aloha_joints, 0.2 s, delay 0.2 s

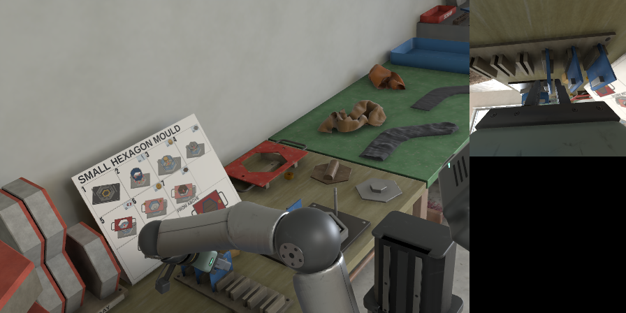R joints 105 11 20 105 -48 76 111, -94 -446 876, -68 0 -73, 0 -100 0, 29. Torso joints 239. Base. Camera 560 288 1660, -63 -62 -46, -65 75 -11
[1.833, 0.185, 0.341, 1.830, -0.840, 1.324, 1.943, 0.26, 0.239, 0.000, 0.000, 0.000]

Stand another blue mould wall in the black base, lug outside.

[1.832, 0.185, 0.340, 1.832, -0.840, 1.321, 1.944, 0.00, 0.239, 0.000, 0.000, 0.000]
